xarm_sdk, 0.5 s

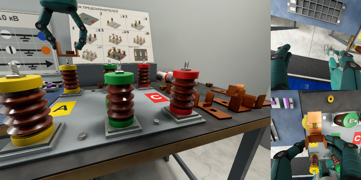R 587 -18 182, 0 -1 -100, -18 -98 1, 45, tips 0 -31 145, 12 31 146, -12 31 146. L 478 405 298, -1 0 -100, 0 -100 0, 126, tips 0 75 145, 12 -74 147, -12 -74 147. Base. Camera 180 -43 144, 85 -44 -30, -46 -89 0
right.set_servo_cartesian([587.5, -17.9, 182.0, 179.4, -0.3, -10.5])
right.set_gripper_position(306)
right.move_thumb(0.0, -31.2, 144.7)
right.move_index(11.5, 31.4, 146.2)
right.move_middle(-11.5, 31.4, 146.3)
left.set_servo_cartesian([478.0, 405.3, 298.3, -179.8, 0.4, 0.0])
left.set_gripper_position(850)
left.move_thumb(0.0, 75.1, 145.4)
left.move_index(11.5, -74.0, 146.6)
left.move_middle(-11.5, -74.0, 146.6)
base.move(0.0, 0.0, 0.0)

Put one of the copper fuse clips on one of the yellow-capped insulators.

right.set_servo_cartesian([593.9, 2.1, 164.2, 179.0, -1.8, -10.5])
right.set_gripper_position(209)
right.move_thumb(0.0, 0.6, 132.9)
right.move_index(11.5, 5.3, 138.2)
right.move_middle(-11.5, 5.3, 138.4)
left.set_servo_cartesian([477.6, 405.7, 298.3, -179.8, 0.3, 0.0])
base.move(0.2, -0.1, 0.0)
